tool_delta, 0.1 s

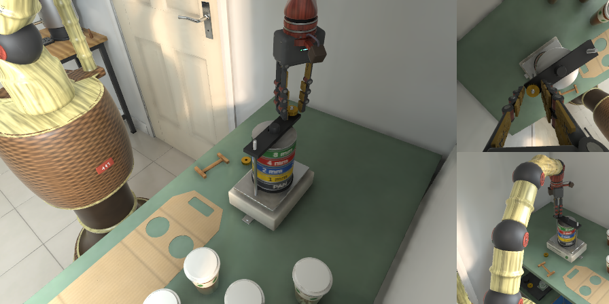R 121 417 586, -1 100 0, -96 -1 -29, 38. Base. Camera 675, -5 69 72, 100 7 0

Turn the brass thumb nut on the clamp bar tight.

R500500500500500442479 B500500500
